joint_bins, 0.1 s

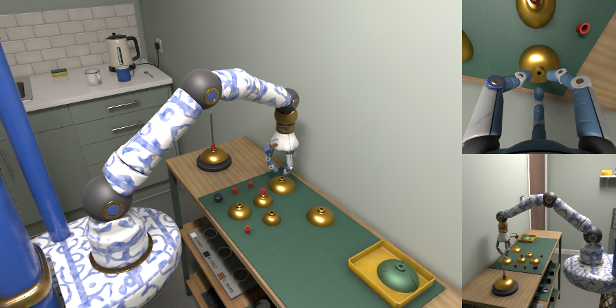R joints 5 45 9 71 -7 64 -66, 630 1 77, -1 -1 -100, 33 94 -1, 29, tips 0 -22 147, 20 11 146, -19 11 147. Torso joints 517. Base. Camera -52 -680 706, 49 71 -51, 81 -58 -3

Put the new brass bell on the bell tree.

128 128 128 128 128 128 128 52 128 128 128 128 128 128 128 128 128 128 128 128 128
